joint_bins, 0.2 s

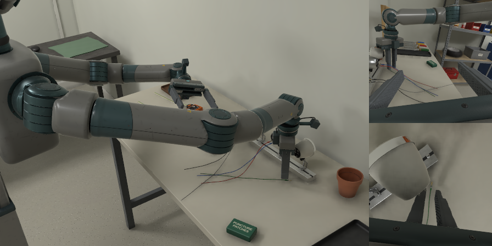R joints 74 41 -83 52 82 -79 61, 739 -461 34, 0 0 -100, -76 -65 0, 21. L joints 62 14 -67 60 -40 69 -71, 639 -127 199, -34 -93 -15, -91 29 30, 128. Torso joints 741. Camera -169 -1181 912, 50 71 -50, 79 -61 -7

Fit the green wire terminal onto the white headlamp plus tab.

125 126 128 123 128 131 126 24 128 128 128 128 128 128 128 255 128
